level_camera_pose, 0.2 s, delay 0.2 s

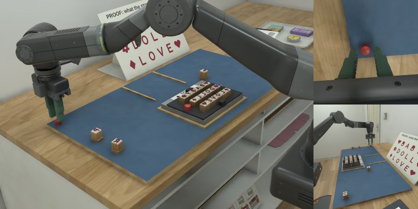R -307 560 971, 0 100 0, 74 0 -67, 28. Camera 604, -2 48 87, 100 4 0
R423640493500600500574500433028

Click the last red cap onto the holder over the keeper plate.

R423644493500600500574500433028
